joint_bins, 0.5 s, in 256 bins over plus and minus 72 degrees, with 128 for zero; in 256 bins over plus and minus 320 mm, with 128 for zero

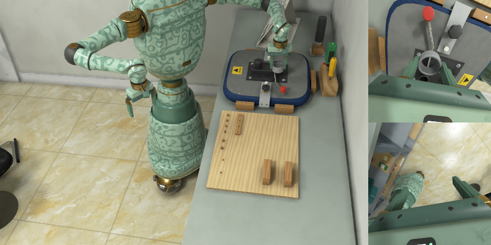R joints 94 87 -91 123 121 -105 69, 359 -407 202, -1 0 -100, 0 -100 0, 110. L joints 75 52 -71 96 114 -114 33, 502 303 164, 1 0 -100, -72 -69 -1, 52. Torso joints 333. Base. Camera 1639 -1098 1367, -61 43 -66, 62 78 -6

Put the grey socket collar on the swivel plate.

128 128 128 128 128 128 128 255 127 135 128 133 128 130 132 108 128 128 128 128
